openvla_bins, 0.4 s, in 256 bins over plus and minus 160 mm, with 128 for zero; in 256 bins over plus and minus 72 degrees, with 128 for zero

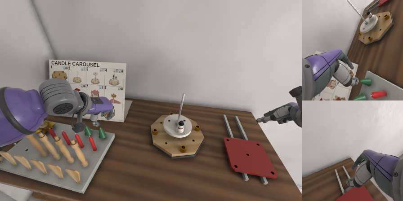R 413 61 493, -31 36 88, 84 -32 43, 22, tips 15 21 125, 15 73 126, 6 43 74, -10 40 66. L -187 77 528, -25 62 75, -69 43 -58, 19, tips 15 -23 125, 15 -70 125, 6 -43 75, -10 -40 66. Base. Head 9 36. Camera 1314, 0 -81 -59

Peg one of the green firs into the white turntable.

128 128 128 128 128 128 58 128 128 128 128 128 128 128 128 128 128 128 128 115 141 142 128 128 128 51 128 128 128 128 128 128 128 128 128 128 128 128 128 128 128 128 128
